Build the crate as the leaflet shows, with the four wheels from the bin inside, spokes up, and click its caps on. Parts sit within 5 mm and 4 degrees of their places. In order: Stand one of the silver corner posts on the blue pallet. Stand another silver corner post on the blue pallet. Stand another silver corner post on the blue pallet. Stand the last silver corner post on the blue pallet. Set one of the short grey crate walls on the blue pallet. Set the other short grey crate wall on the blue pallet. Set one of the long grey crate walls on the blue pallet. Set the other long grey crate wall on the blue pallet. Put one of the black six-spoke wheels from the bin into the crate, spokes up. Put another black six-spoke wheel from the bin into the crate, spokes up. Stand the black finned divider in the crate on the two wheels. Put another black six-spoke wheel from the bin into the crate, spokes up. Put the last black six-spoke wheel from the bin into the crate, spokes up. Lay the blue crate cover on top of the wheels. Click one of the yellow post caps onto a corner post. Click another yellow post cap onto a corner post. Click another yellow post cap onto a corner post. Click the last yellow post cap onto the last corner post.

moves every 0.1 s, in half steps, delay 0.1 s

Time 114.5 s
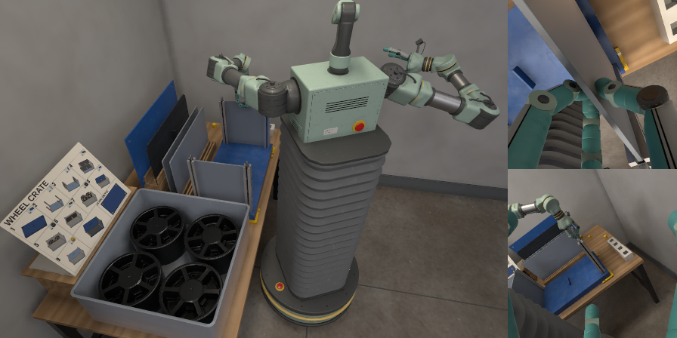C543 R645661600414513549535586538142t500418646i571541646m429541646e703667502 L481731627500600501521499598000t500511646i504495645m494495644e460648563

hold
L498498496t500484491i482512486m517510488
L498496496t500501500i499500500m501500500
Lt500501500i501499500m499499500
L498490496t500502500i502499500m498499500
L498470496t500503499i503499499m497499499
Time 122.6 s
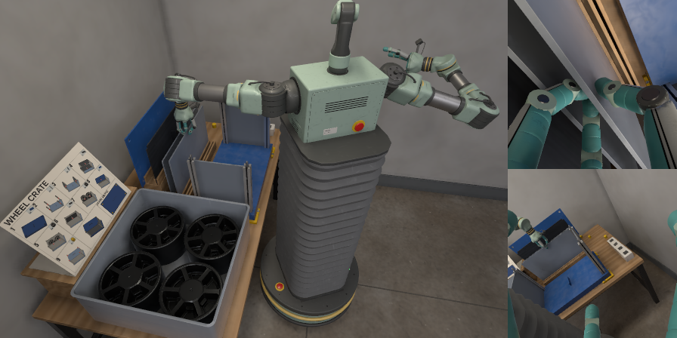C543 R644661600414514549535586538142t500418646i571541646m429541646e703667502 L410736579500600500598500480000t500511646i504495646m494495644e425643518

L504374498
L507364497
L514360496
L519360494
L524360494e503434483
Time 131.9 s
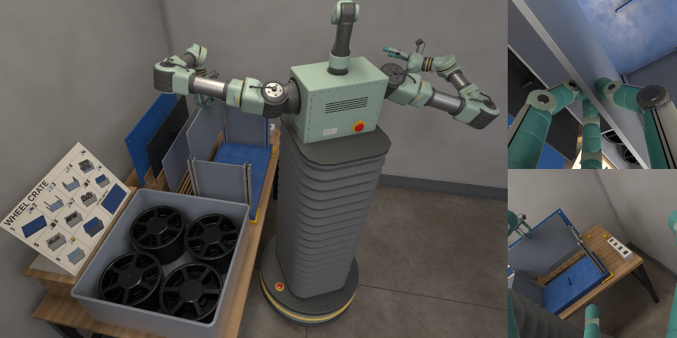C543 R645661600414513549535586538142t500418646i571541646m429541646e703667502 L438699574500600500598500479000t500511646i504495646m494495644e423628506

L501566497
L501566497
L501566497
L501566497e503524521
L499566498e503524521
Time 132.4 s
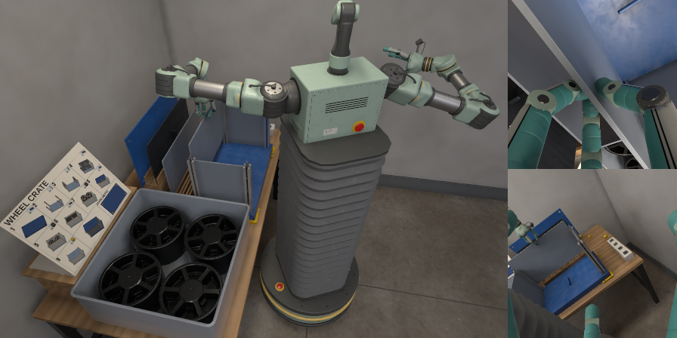C543 R645661600414513549535586538142t500418646i571541646m429541646e703667502 L438714574500600500598500479000t500511646i504495646m494495644e423634508

L499566498e503526523
L499564498e504526518
L501556497
L500544496
L501532497
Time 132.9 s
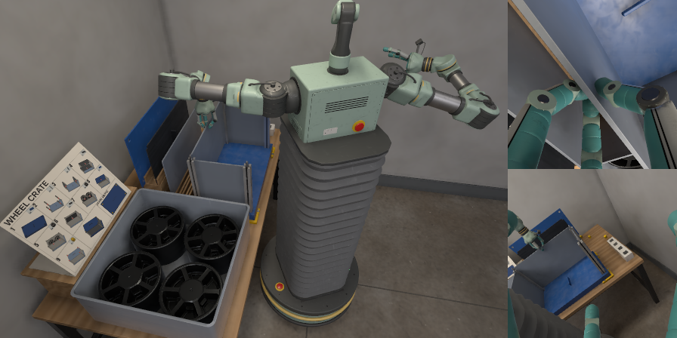C543 R645661600414513549535586538142t500418646i571541646m429541646e703667502 L438727574500600500598500479000t500511646i504495646m494495644e423639511

L501524497
L501514497
hold
hold
L499500498t500477486i474517477m525515479
L499498498t500492496i490506494m509506494
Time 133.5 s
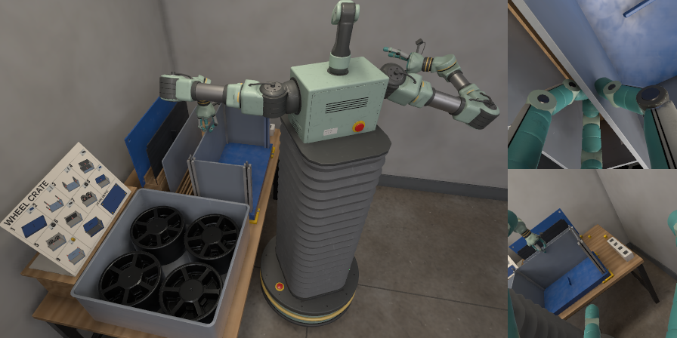C543 R645661600414513549535586538142t500418646i571541646m429541646e703667502 L438731574500600500598500479001t500511646i504495646m494495644e424640512

L499496498t500501500i501500500m499500500
L499492498t500502500i502499500m498499500
L499470498t500503500i502499500m498499500
L499444498t500503499i503498499m497498499
L499408498t500510500i512494500m491495501
L493388499i512495500m490495501
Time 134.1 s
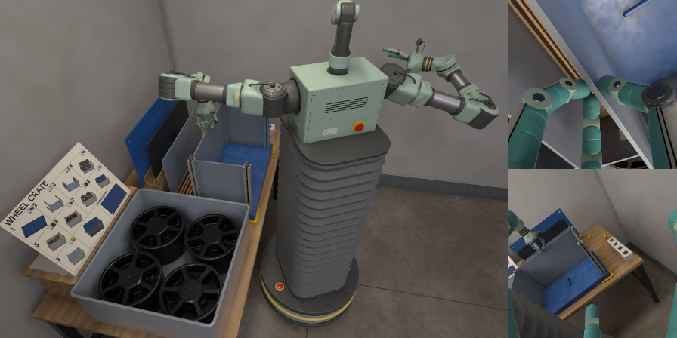C543 R645661600414514549535586538142t500418646i571541646m429541646e703667502 L437725574500600500598500479009t500516646i508493646m491493644e423639511

L462396504t500505501m491496502
L426420511
L392458518498498501500t500499500
L373486524i501500500
L365510525500498500500
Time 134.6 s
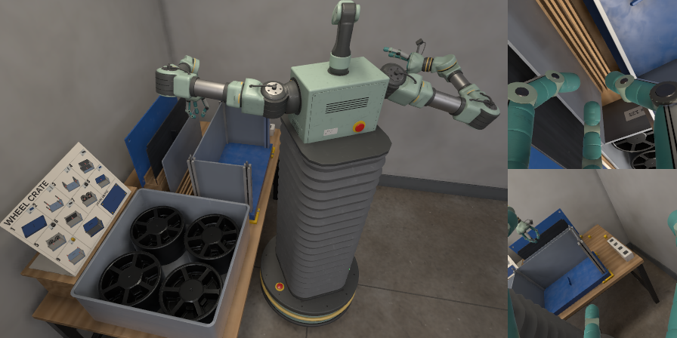C543 R645661600414513549535586538142t500418646i571541646m429541646e703667502 L425709576500600500598500479029t500523647i519488646m481488646e423632508

L370528523500498500500
L394554519
L424578512
L459584505
L480572500
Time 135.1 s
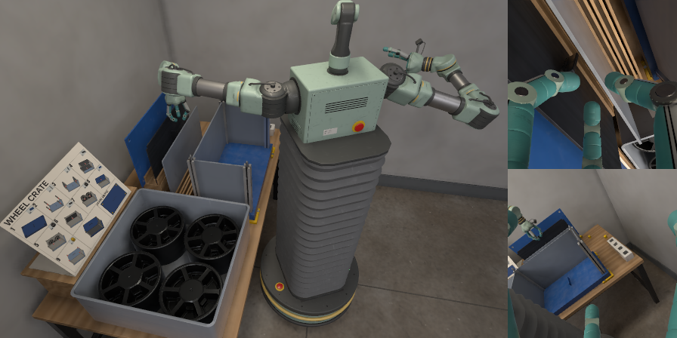C543 R645661600414513549535586538142t500418646i571541646m429541646e703667502 L402721581501600499598499480029t500523647i519489646m481488646e426639519

L495544498
hold
hold
hold
hold
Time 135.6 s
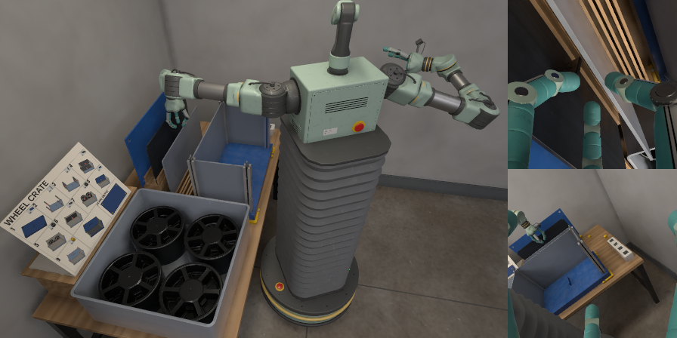C543 R645661600414513549535586538142t500418646i571541646m429541646e703667502 L401726581500600500598500480029t500523647i519489646m481488646e426643520

L501514497
L501532497
L501552497
L501560497500498500500
L502556499
L504544498
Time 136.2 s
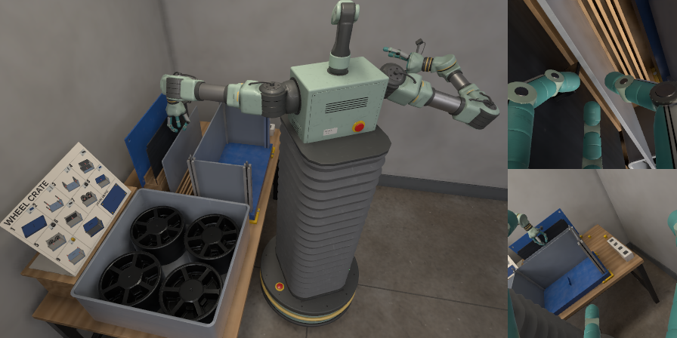C543 R645661600414513549535586538142t500418646i571541646m429541646e703667502 L401735581500600500598500481029t500523647i519489646m481488646e427648522

L503526497
hold
L501502497
hold
hold
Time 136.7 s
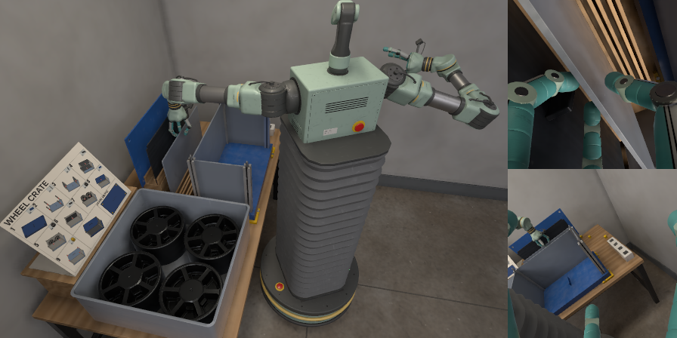C543 R645661600414513549535586538142t500418646i571541646m429541646e703667502 L401740581500600500598500481029t500523647i519489646m481488646e428650523

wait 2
Lt500495500i497502500m503502500
Lm504503500
Lt500495500i497502500
Lt500495500i496502500m504503500
Lt500495500i496502500m504502500
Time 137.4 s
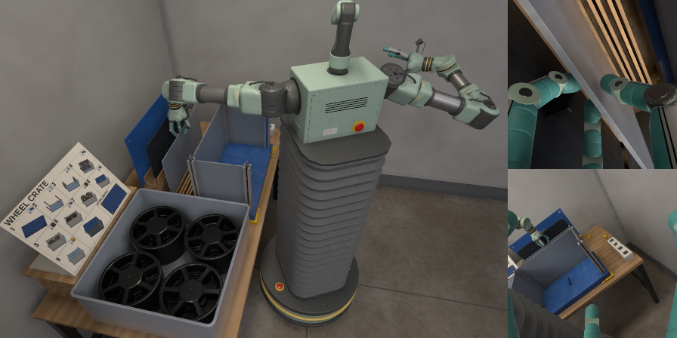C543 R645661600414513549535586538142t500418646i571541646m429541646e703667502 L401740581500600500598500481019t500517647i516491646m485491647e428650523

Lt500495500i496502500m504502500
Lt500495500i496502500m504502500
Lt500495500i496502500m504503500
Lt500500499i496503500m505503499
Li501500500m505504499
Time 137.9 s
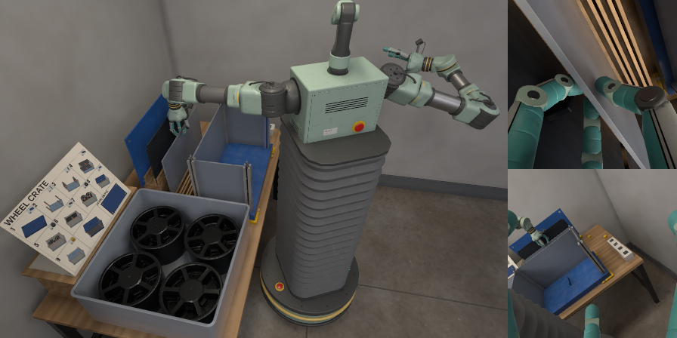C543 R645661600414513549535586538142t500418646i571541646m429541646e703667502 L401740581500600500598500481010t500512648i512492647m488493647e428650523

Lm506504499
hold
Lt500499500m505504499
Lt500488494i485509491m514509490
Lt500477486i472517479m526516477
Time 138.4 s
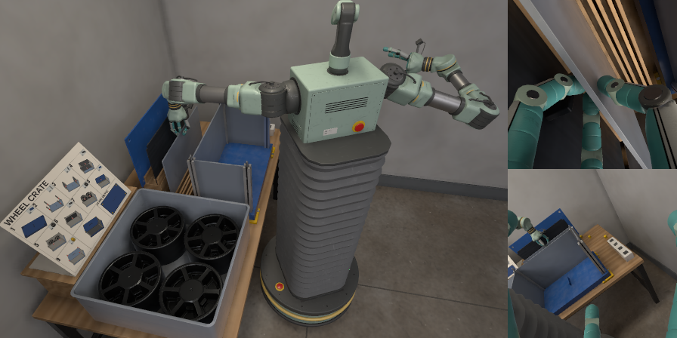C543 R645661600414513549535586538142t500418646i571541646m429541646e703667502 L401740581500600500598500481008t500514647i512493647m494495647e428650523

Lt500470479i466520469m533521465
Li469518471m531520467
Li470518472
L501492497
L499478498
L499460498e498474495
L501432497502502499500e491456491
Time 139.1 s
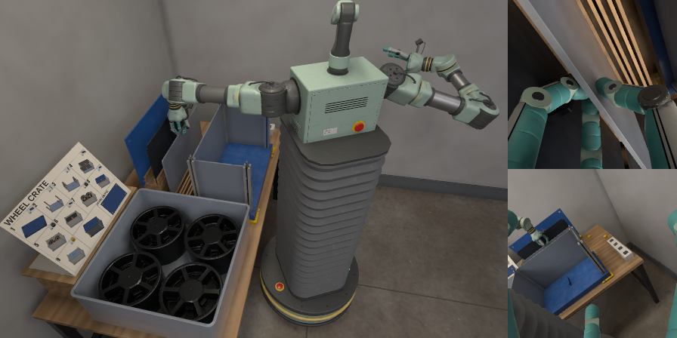C543 R645661600414513549535586538142t500418646i571541646m429541646e703667502 L401739581500600500598500481000t500511646i506496644m496496645e428649523

L501404497e489442481
L505378498
L511362495
L521356493
L532356492
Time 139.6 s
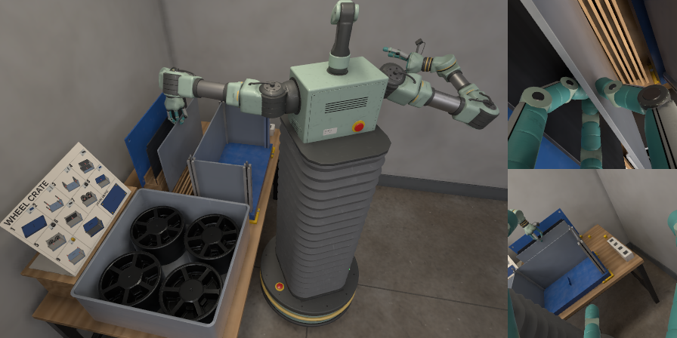C543 R645661600414513549535586538142t500418646i571541646m429541646e703667502 L402718581500600501598500480000t500511645i506496644m497496645e425636516

L537358490
L542358490
L543358489
L543358489
L543358489
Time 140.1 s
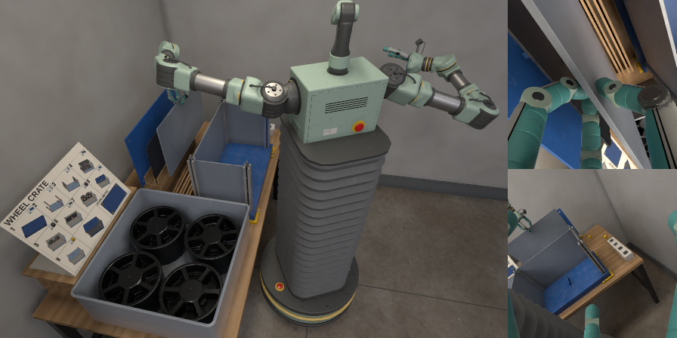C543 R645661600414513549535586538142t500418646i571541646m429541646e703667502 L408692579500600501598500480000t500511645i506496644m497496645e425625510

L543358489
L542358490
L543360489
L551364486
L565376484
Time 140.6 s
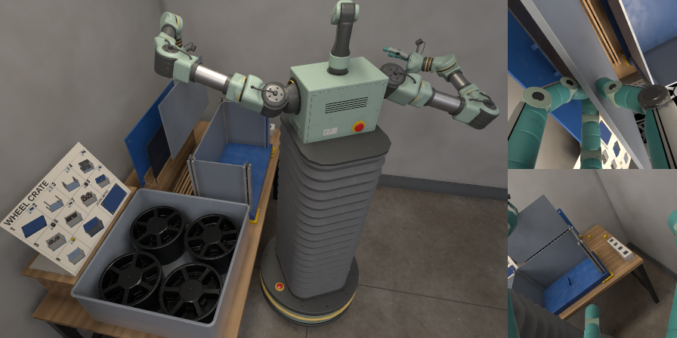C543 R645661600414513549535586538142t500418646i571541646m429541646e703667502 L418661577500600501598500480000t500511645i506496644m497496645e428609507

L591406479
L615440473500500500500
L630472468
L638490467502500499500
L638498467
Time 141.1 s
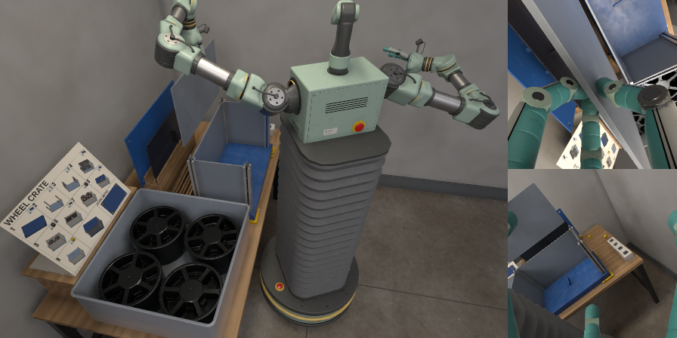C543 R645661600414513549535586538142t500418646i571541646m429541646e703667502 L439646573500600501598501480000t500511645i506496644m497496645e430603504

L641502468e504494509
L641502468501498497500e508488518
L641502468
L640502466501500497500
L640502466501500497500
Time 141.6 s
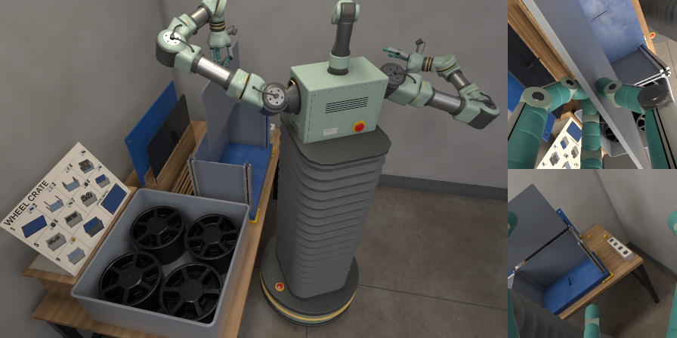C543 R645661600414513549535586538142t500418646i571541646m429541646e703667502 L468646567500600502598501481000t500511645i506496644m497496645e432601508

L637502467503500497500
L629502471
L607502474
L581500479
L549498487
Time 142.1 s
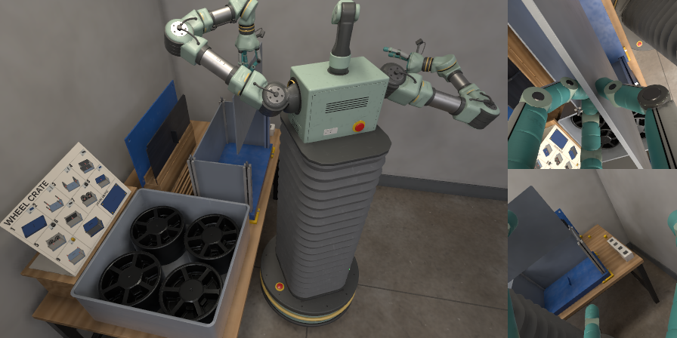C543 R645661600414513549535586538142t500418646i571541646m429541646e703667502 L494647561500600503598501481000t500511645i506496644m497496645e438596519

hold
hold
L498498496
hold
hold
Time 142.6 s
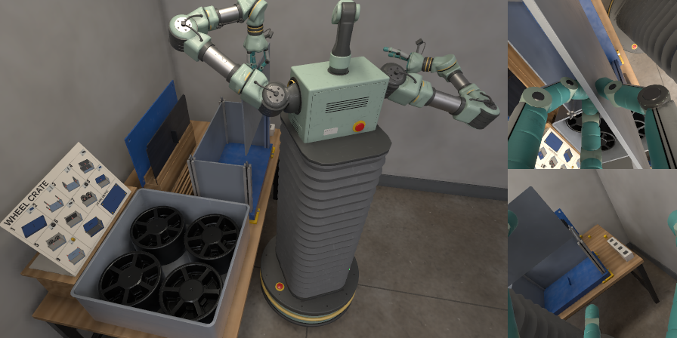C543 R645661600414513549535586538142t500418646i571541646m429541646e703667502 L498648560501600503598500481000t500511645i506496644m497496645e439596521

hold
hold
hold
L497496497
hold
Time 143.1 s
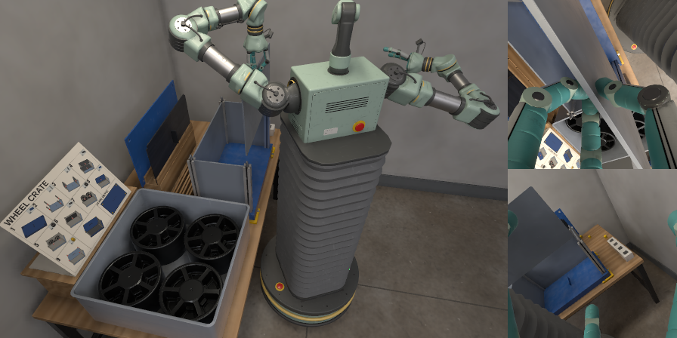C543 R645661600414513549535586538142t500418646i571541646m429541646e703667502 L499648560501600503598500481000t500511645i506496644m497496645e439596521

hold
hold
hold
hold
L498498496
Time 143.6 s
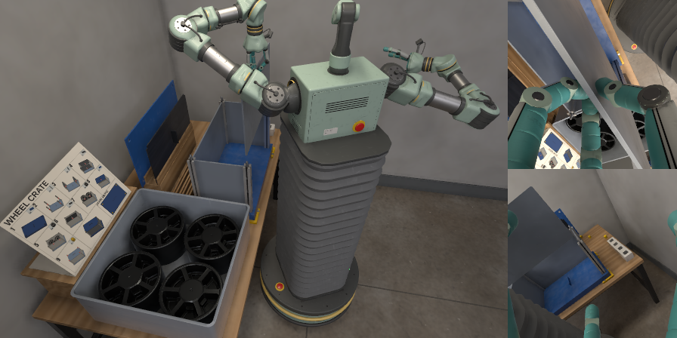C543 R645661600414513549535586538142t500418646i571541646m429541646e703667502 L498648560501600503598500481000t500511645i506496644m497496645e439596521

L498502496
L498506496500498500500
L498508496
L497510497502496499500
L497510497502496499500
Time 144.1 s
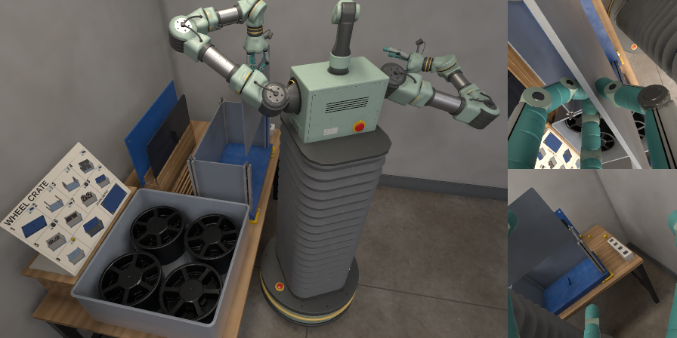C543 R645661600414513549535586538142t500418646i571541646m429541646e703667502 L498649560501600503598500482000t500511645i506496644m497496645e438597521

L496510495
L498508495500498500500
L498504495500498500500
L498504496
L498506496
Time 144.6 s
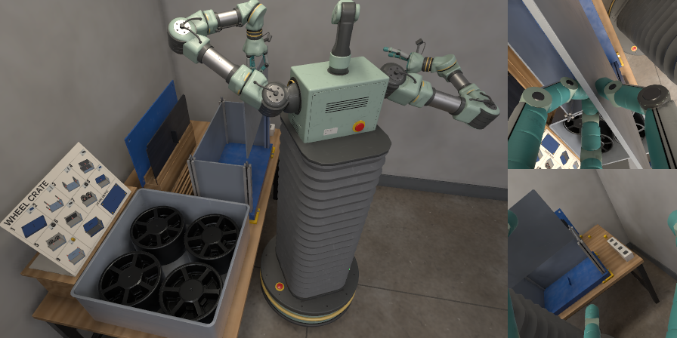C543 R645661600414513549535586538142t500418646i571541646m429541646e703667502 L498652560501600503599500484000t500511645i506496644m497496645e438598521

L498510496
L498510495
L497510493e499502498
L498508490e498500496
L499508492
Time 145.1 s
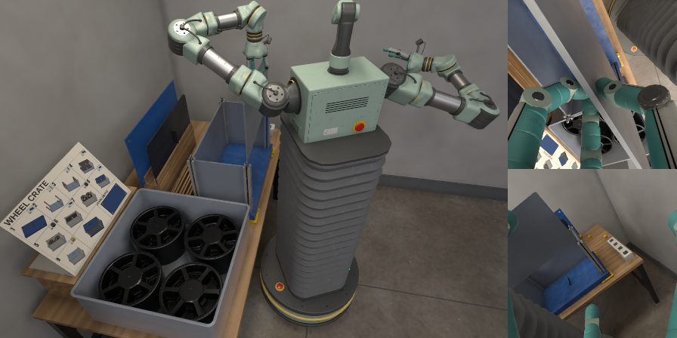C543 R645661600414513549535586538142t500418646i571541646m429541646e703667502 L498654560501600503599500484000t500511645i506496644m497496645e437599521

L499508494
L499510498
L498510501
L498508501
hold
